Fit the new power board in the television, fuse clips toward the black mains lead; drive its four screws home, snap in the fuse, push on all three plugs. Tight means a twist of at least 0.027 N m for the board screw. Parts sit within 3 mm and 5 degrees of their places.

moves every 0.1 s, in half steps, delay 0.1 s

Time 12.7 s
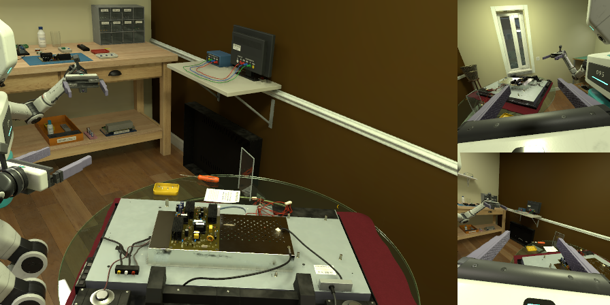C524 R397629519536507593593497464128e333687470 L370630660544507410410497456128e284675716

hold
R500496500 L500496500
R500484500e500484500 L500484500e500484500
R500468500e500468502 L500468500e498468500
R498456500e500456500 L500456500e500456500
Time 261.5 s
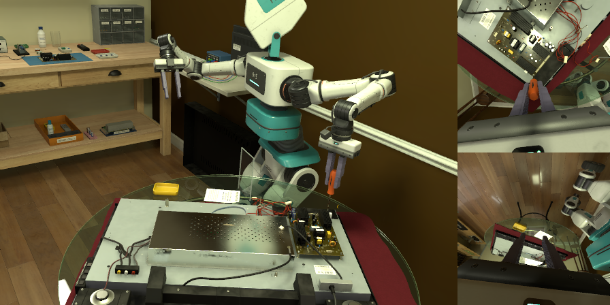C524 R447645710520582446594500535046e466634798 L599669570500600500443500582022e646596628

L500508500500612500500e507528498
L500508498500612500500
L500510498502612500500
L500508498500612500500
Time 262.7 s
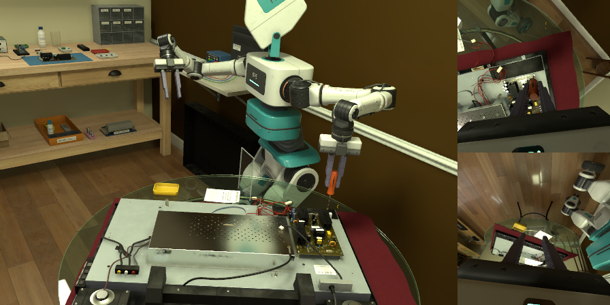C524 R447645710520582446594500535046e466634798 L598669570500600500598500483022e648606626

hold
hold
L500502500
L500496500500494500500
L500496500500456500500
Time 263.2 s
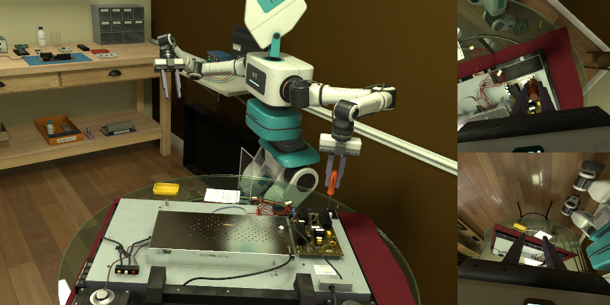C524 R447645710520582446594500535046e466634798 L598669570500600500598500482022e648606626

L500496498500414500500e498490500
L500498500500396500500
L500500500500392500500
L502500500500390500500e499486504
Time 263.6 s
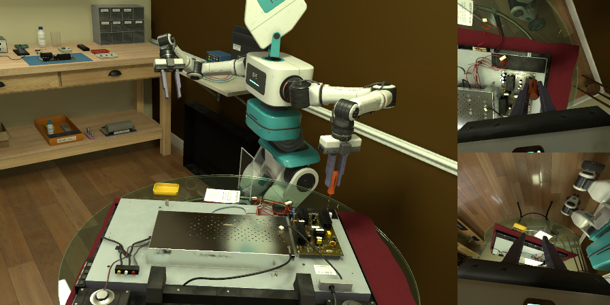C524 R447645710520582446594500535046e466634798 L598669570500600500590500544022e648602627

L502500500500390500500
L502500500500392500500
L500500502500392500500e499482506
L500498502500392500500
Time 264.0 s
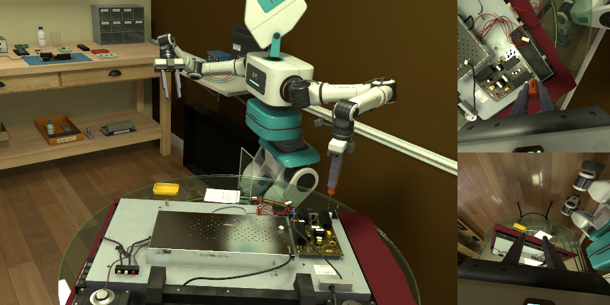C524 R447645710520582446594500535046e466634798 L599669570500600500527500596022e647599627

L500500500498392500500
L500500500498392500500e497482505
L498500501500392502500
L500500502500390502500
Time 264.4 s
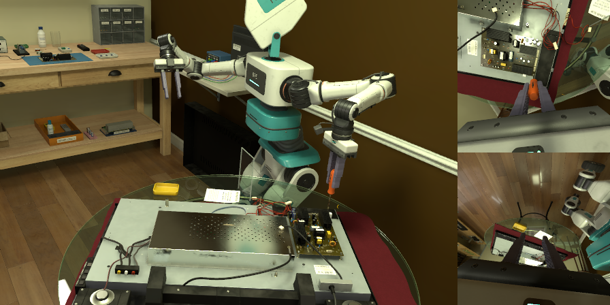C524 R447645710520582446594500535046e466634798 L599669570500600500448500585022e646594628

L500500500500390500500e491474502
L500498500500392500500
L498500500500392500500e491476502
L498500500500392500500
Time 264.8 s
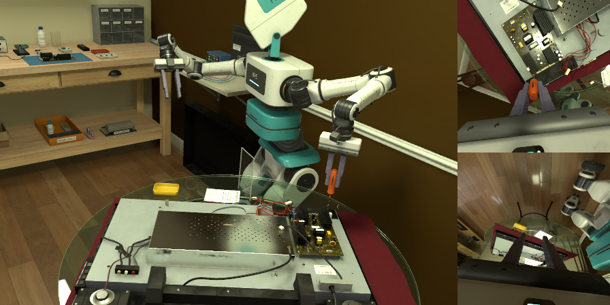C524 R447645710520582446594500535046e466634798 L599669570500600500402500518022e644588629

L500500502500392500500
L500500500500392500500e485470502
L498500500500392500500
L499498498500390500500e484470500
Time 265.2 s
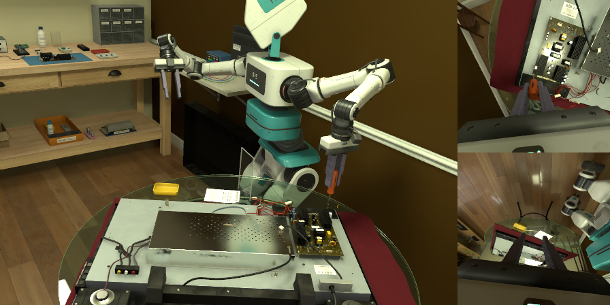C524 R447645710520582446594500535046e466634798 L598669570500600500420500440022e641581629

L500498500500390500500
L500500500500392500500
L500500500500392500500e475466502
L500500498500392500500
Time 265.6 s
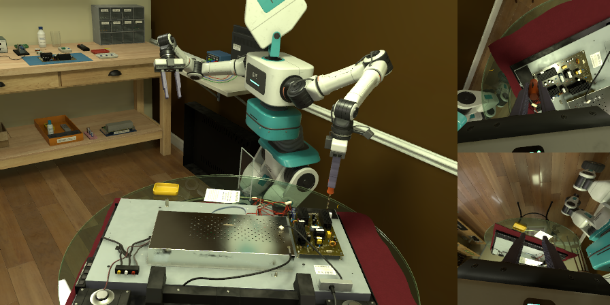C524 R447645710520582446594500535046e466634798 L598669570500600500491500400022e636574629

L500500498500400500500
L500506500500438500500e484484496
L500514500500486500500
L500512500500542500500
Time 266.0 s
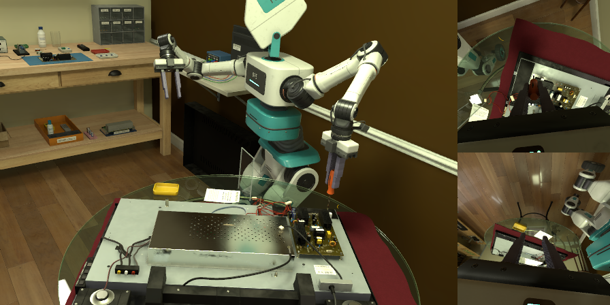C524 R447645710520582446594500535046e466634798 L598669570500600500547500412022e632570629

L500510500500588500500
L500510500500608500500e531540500
L500510502500612500500e531544500
L502510500500612500500e527540500
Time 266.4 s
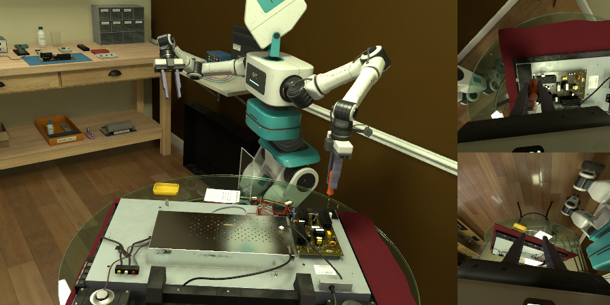C524 R447645710520582446594500535046e466634798 L598669570500600500486500401022e637577629

L502510500500612500500e525538500
L502510500500612500500e521536497
L502510500500612500500e519534499
L502510500500612500500e517534498
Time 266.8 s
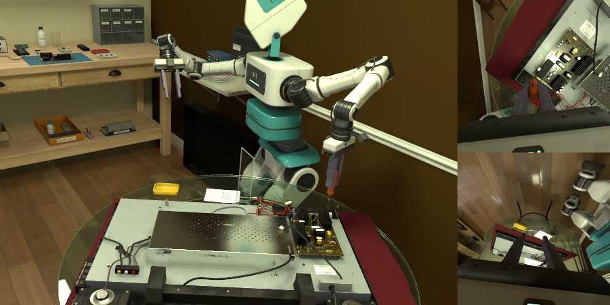C524 R447645710520582446594500535046e466634798 L598670571500600500417500444022e642584629

L500510500500612500500e515534498
L500510498500610500500e513532497
L500510498500610500500e511530497
L500512498500612500500e511530497
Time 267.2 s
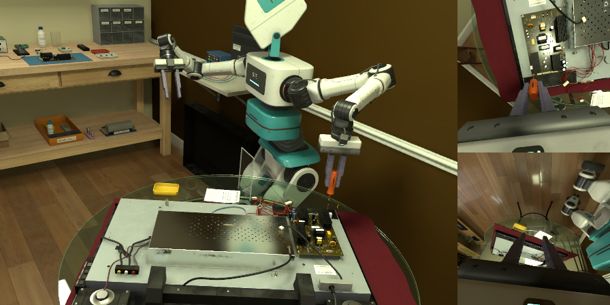C524 R447645711520582446594500535046e466634798 L598670571500600500403500523022e645590628

L500512498500612500500e511530499
L500512498500612500500e509528498
L500514498500612500500e509526498
L500516498500612500500e507524498
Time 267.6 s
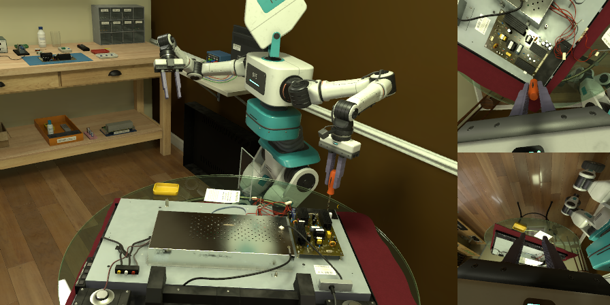C524 R447645711520582446594500535046e466634798 L599670570500600500451500587022e647596628

L500516498502612500500e505526495
L500516498502614500500e505528495
L500518498500614500500e505524497
L500518498500614500500e503520497
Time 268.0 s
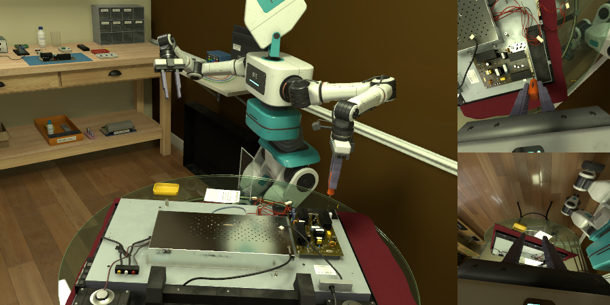C524 R447645711520582446594500535046e466634798 L599670570500600500531500595022e648600627

L499520498500614498500e501518494
L499520498500616498500e501520494
L500520500500616500500e501520496
L500520500500616500500e502520499
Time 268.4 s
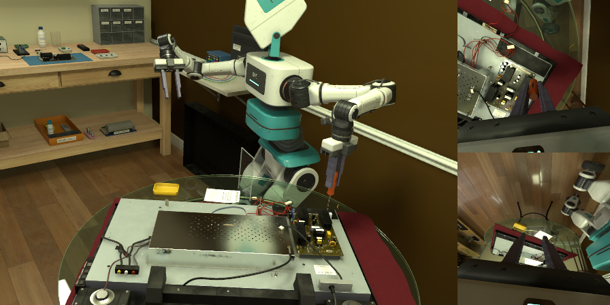C524 R447645711520582446594500535046e466634798 L598670570500600500591500541022e648603627

L500520500500608500500e501520496
L500520500502570499500e501514496
hold
hold
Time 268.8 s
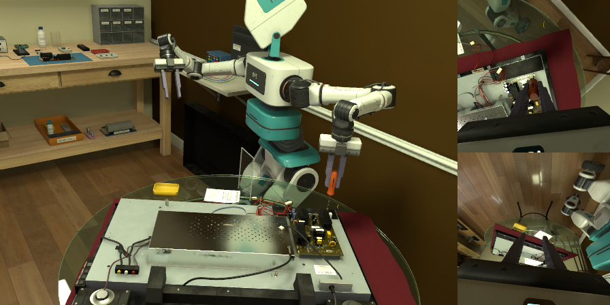C524 R447645711520582446594500535046e466634798 L598670570500600499599500484022e648606626

L500518498500508500500
hold
hold
hold
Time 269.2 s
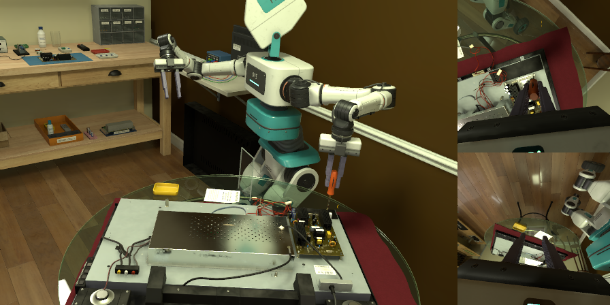C524 R447645711520582446594500535046e466634798 L598670570500600499599500483022e648606626

L500506500
L500494500
L500480500
L500470500
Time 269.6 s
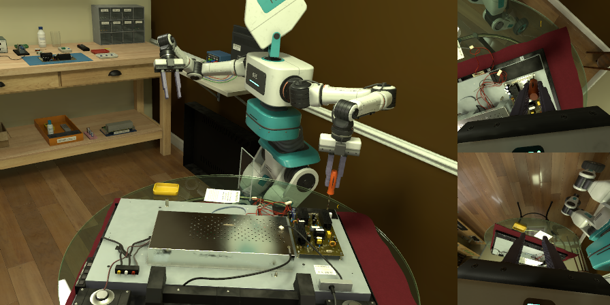C524 R447645710520582446594500535046e466634798 L598669570500600500598500481022e648605627

L500480500
L500494500
hold
hold
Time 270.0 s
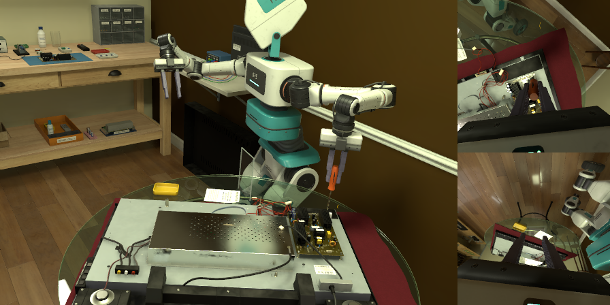C524 R447645710520582446594500535046e466634798 L598665570500600500598500480022e648604627

L500498500
L500496500
L500494500
L500494500500492500500
L500492500502456500500
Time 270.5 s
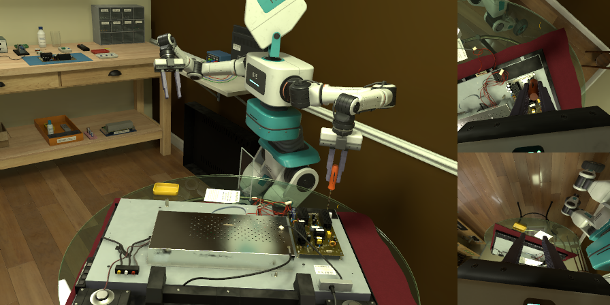C524 R447645710520582446594500535046e466634798 L598664570500600499598500481022e648604626

L500490500502418500500e496486499
L500490500500402500500e498486501
L500490500500398500500e497482503
L500488500500398500500e495478503
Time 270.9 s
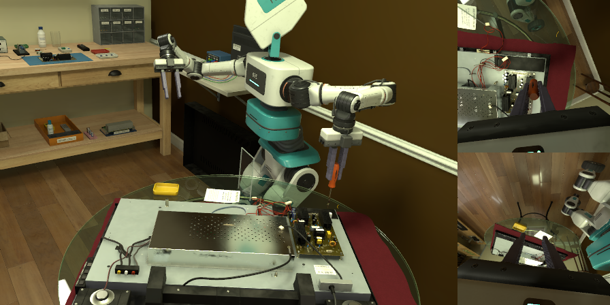C524 R447645710520582446594500535046e466634798 L598662570500600500591500541022e647600627

L500488500500398500500e497478505
L500488500500398500500e495476505
L500488500500400500500e495476505
L500488500500400500500
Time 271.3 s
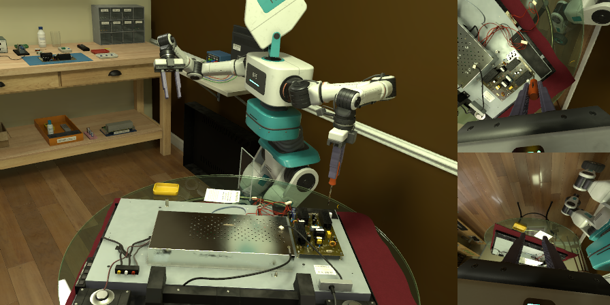C524 R447645710520582446594500535046e466634798 L598659570500600500536500593022e646595628

L500490500500398500500
L500494500498398500500
L498500501498398500500e494480507
L498506501500398502500e502504500
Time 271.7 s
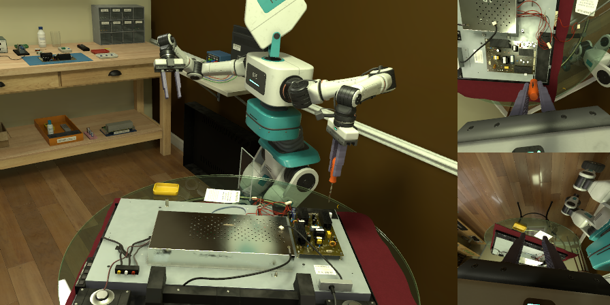C524 R447645710520582446594500535046e466634798 L598658570501600500460500592022e644589629

L500510500500398502500
L500510500500398500500e493482502
L500510500500398498500e489478501
L500510500500398500500e489476503
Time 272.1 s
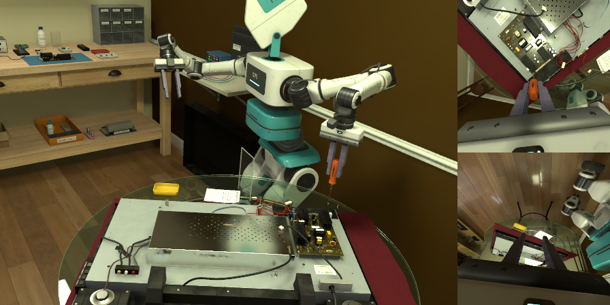C524 R447645710520582446594500535046e466634798 L598660570500600500407500537022e643586629

L502510500500398500500e498494501
L500510500500400500500e500498500
L498510500500400500500e494486500
L500508500500398500500e487474503
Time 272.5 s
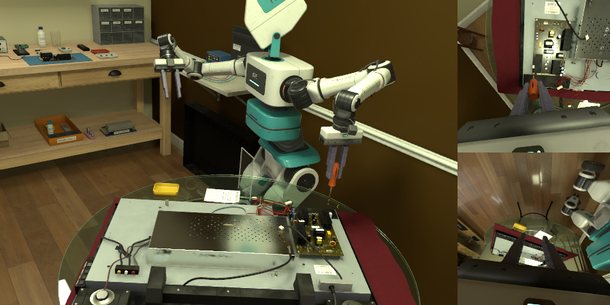C524 R447645710520582446594500535046e466634798 L598662570500600500408500461022e642584630

L500508500498398500500e484470504
L500508500500398500500e493486502
L502506500500398500500e496496499
L500506500500398500500
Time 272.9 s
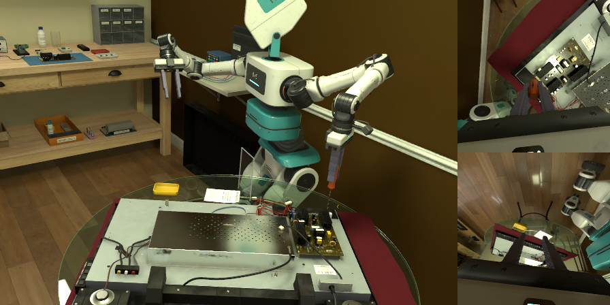C524 R447645710520582446594500535046e466634798 L598664570500600500462500407022e640580630

L500504500500398500500e482472500
L500504500500398500500
L500504500500406500500
L500504500500442500500e487484501
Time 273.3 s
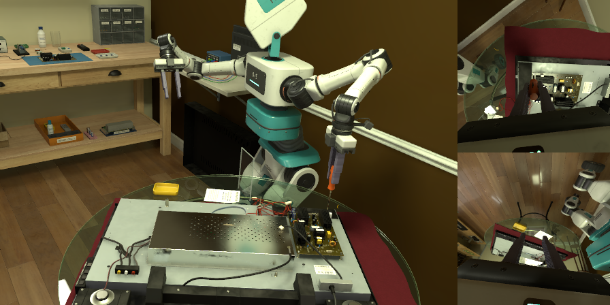C524 R447645710520582446594500535046e466634798 L598665570500600500538500407022e635573630

L500502500500480500500
hold
hold
hold
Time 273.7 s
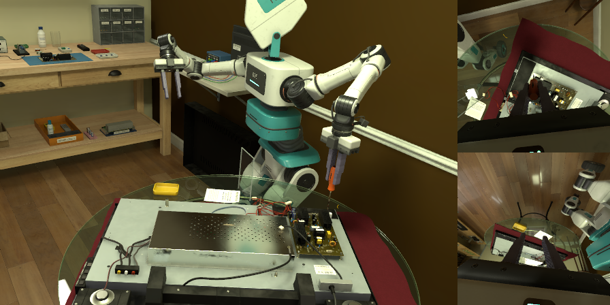C524 R447645710520582446594500535046e466634798 L598665570500600500553500415022e635573630

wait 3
L500508502
L500514502
L500516500
L500512500
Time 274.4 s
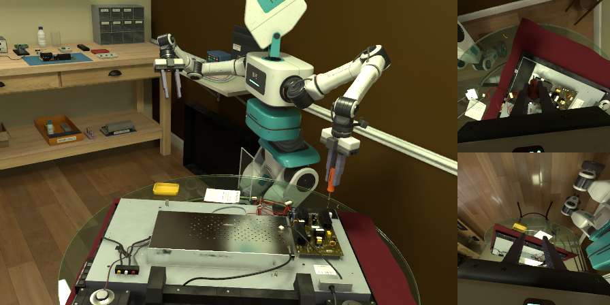C524 R447645710520582446594500535046e466634798 L598667570500600500553500415022e635573630

L500508500
L500506500
L500510500
L500512500500506500500
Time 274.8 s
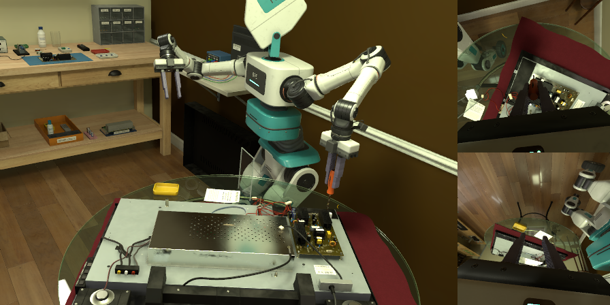C524 R447645710520582446594500535046e466634798 L598669570500600500553500415022e635573629

L500512500500546500500
L500512500500588500500e523534498
L500512502502606500500e529542499
L500512502502610500500e525540498
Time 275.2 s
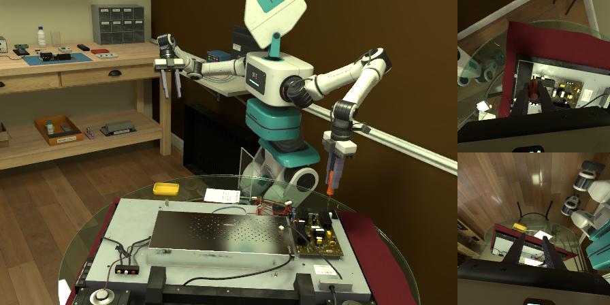C524 R447645711520582446594500535046e466634798 L598670570500600500512500401022e639579629

L500512502502612500500e521536497
L501512502502612500500e519534499
L501512502502612500500e517534498
L501512502500612500500e515534498
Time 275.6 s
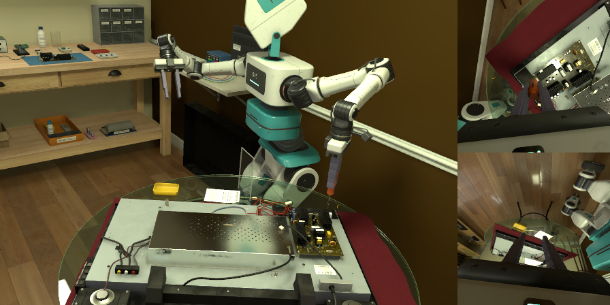C524 R447645711520582446594500535046e466634798 L598670570500600500435500424022e643586629

L501512502500614500500e513532497
L502512500502614500500e511530497
L502512500502612499500e510530494
L500512500502612499500e509528496
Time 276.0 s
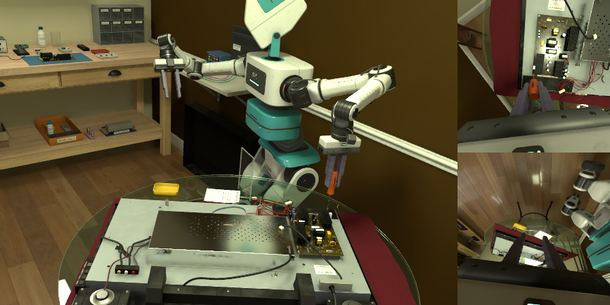C524 R447645711520582446594500535046e466634798 L599670571500600500400500497022e645592628

L500512500500612500500e507528496
L502514500502612500500e509526498
L502514500502612500500e505524495
L502516500502614499500e505524495
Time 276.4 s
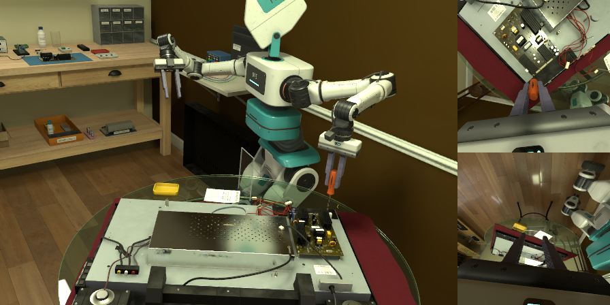C524 R447645711520582446594500535046e466634798 L599670571500600500430500571022e647597628

L500516500500614498500e503522495
L500518500500612500500e503526495
L500518498502614500500e503524495
L500518498502614499500e501520494
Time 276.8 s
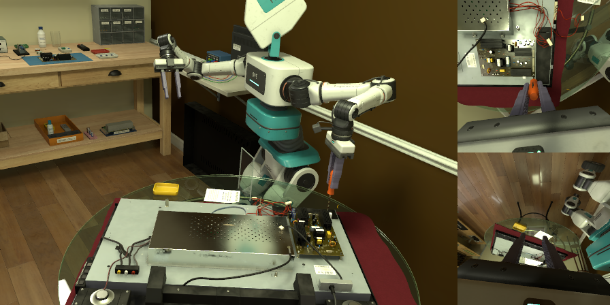C524 R447645711520582446594500535046e466634798 L599670570500600499505501600022e648601627

L500520498502614499500e501520494
L500520500500614498500e503522497
L500520500500614500500
L500520498502614500500
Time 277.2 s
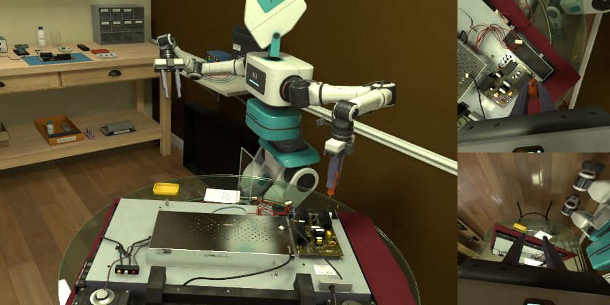C524 R447645711520582446594500535046e466634798 L599670570500600499577500563022e648605627

L500520498502614499500e500518494
L498520500500608498500e501518496
L500520500500570498500e500512498
hold
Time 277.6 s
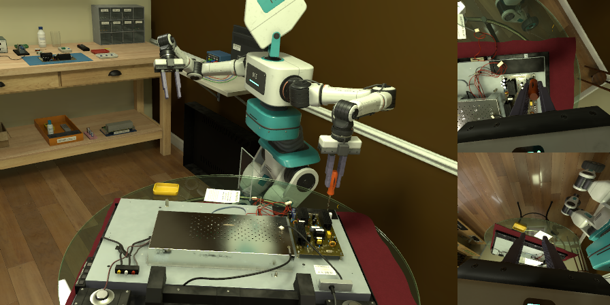C524 R447645711520582446594500535046e466634798 L598670570500600499600500492022e648607626

L500520498502508500500
hold
L500520500
L500518500
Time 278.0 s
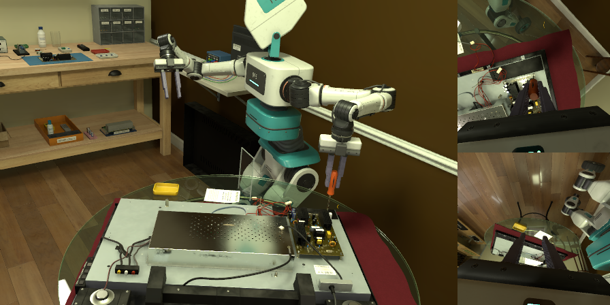C524 R447645711520582446594500535046e466634798 L598670570500600500599500488022e648607626

L500508500
L500494500
L500480500
L500468500
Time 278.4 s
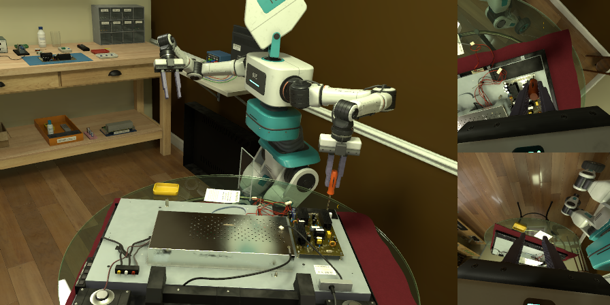C524 R447645710520582446594500535046e466634798 L598669570500600500599500486022e648607626

L500478500
L500494500
hold
hold
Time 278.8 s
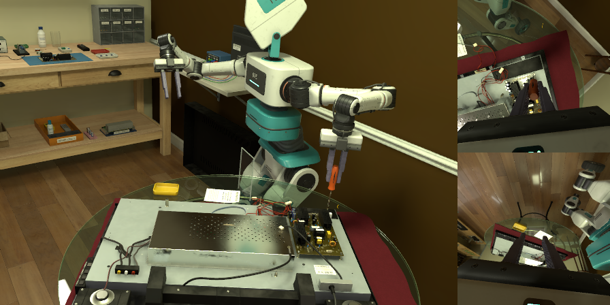C524 R447645710520582446594500535046e466634798 L598665570500600500599500486022e648606626

L500494500
L500486500
L500480500
L500478500500494500500
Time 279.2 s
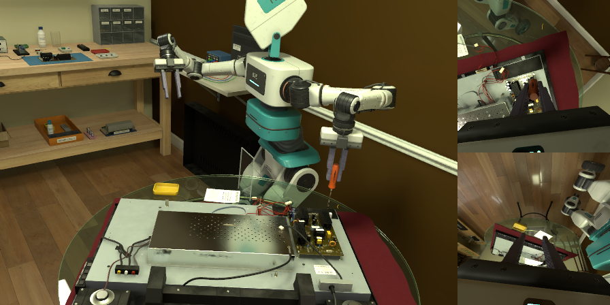C524 R447645710520582446594500535046e466634798 L598662570500600500599500486022e648605626

L500476494500458500500
L500474485500420500500e492486490
L500482473500404500500
L501494463500400500500
